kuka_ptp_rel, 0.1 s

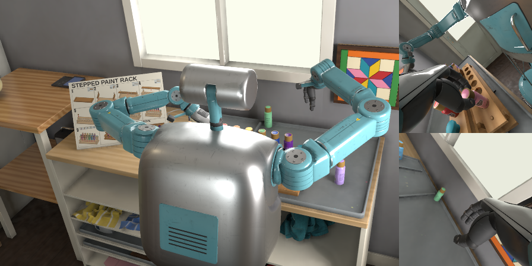R joints 116 39 -91 87 81 -61 28, 660 -157 218, 6 3 -100, 91 41 6, 39, tips 15 20 125, 24 74 125, 6 74 126. L joints 92 68 -73 131 114 -56 -33, 385 140 158, 1 -18 -98, 0 98 -18, 21, tips 15 -29 124, 24 -65 125, 6 -65 125. Torso joints 179. Base. Camera -887 -479 1082, 75 40 -53, 41 -91 -10

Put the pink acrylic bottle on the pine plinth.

R: PTP_REL {A1 -1.21, A2 -3.46, A3 -0.33, A4 -2.45, A5 -3.02, A6 1.53, A7 2.62}
L: PTP_REL {A1 0.81, A2 -1.67, A3 -0.72, A4 0.17, A5 -2.35, A6 -1.06, A7 2.76}
L: GRIP(6.2)
